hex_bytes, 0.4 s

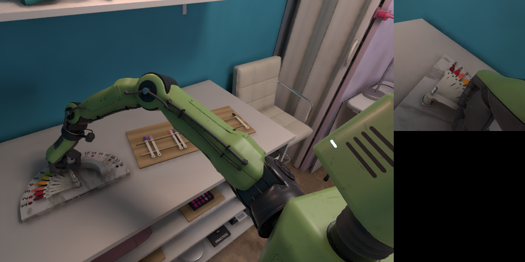R -408 619 511, 5 100 4, -84 6 -53, 0, tips 17 35 106, 19 55 108, 6 44 70, -10 41 63. Base. Camera 659, 3 64 77, 100 -4 0

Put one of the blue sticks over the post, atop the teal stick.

800800800800800800EE77FD7BA8137F285E806800800800800800800800800800
